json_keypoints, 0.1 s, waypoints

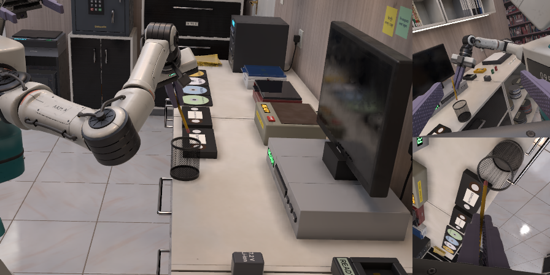R 445 -334 214, 56 33 -76, -79 50 -36, 6. L 320 110 385, -13 -99 -7, -98 14 -14, 128. Camera -455 -1213 632, 70 60 -38, 67 -74 6
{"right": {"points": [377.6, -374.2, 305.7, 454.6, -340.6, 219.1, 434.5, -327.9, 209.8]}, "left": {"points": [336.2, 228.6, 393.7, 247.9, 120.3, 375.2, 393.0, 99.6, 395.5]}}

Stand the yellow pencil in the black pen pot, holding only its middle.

{"right": {"points": [381.1, -375.8, 303.7, 454.0, -338.4, 215.5, 438.2, -327.4, 209.4]}, "left": {"points": [336.1, 228.7, 393.7, 247.8, 120.4, 375.2, 392.9, 99.7, 395.5]}}
